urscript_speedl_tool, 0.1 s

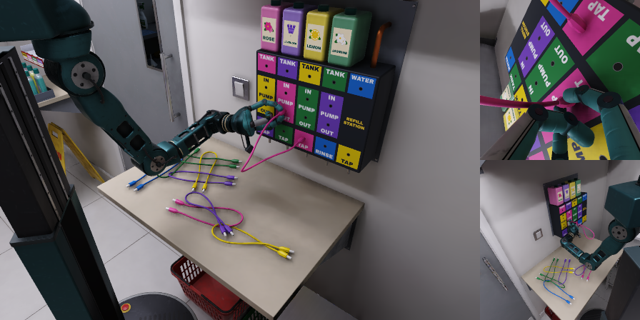R 119 490 979, 98 -21 1, 2 15 99, 23, tips 0 30 106, 12 7 149, -14 8 149. Base. Camera 1713, -1 56 83, 100 2 0

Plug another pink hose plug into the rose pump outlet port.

speedl(in_tool([-0.004, -0.005, -0.003, 0.00, 0.00, 0.00]), a=5)
rq_move(242)
set_thumb([0.000, 0.000, 0.000])
set_index([0.000, 0.000, 0.000])
set_middle([0.000, 0.000, 0.000])
set_base([0.000, 0.000, 0.00])
